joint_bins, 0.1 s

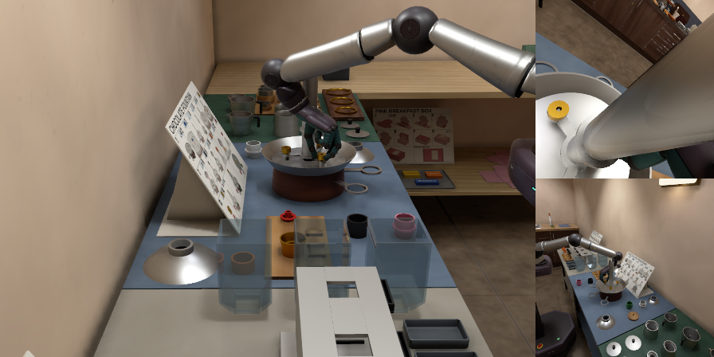R joints 34 72 12 39 -23 105 164, 517 -331 120, 0 0 -100, -99 16 0, 16, tips 11 32 124, 24 63 126, 6 62 125, -10 43 56, -22 42 51. Torso joints 689. Base. Camera 657 1063 642, 0 -92 -39, -100 1 -1

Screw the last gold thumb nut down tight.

128 128 129 128 127 128 128 2 128 128 128 128 128 128 128 128 128 128 128 128 128 128 128 128 128 128 128
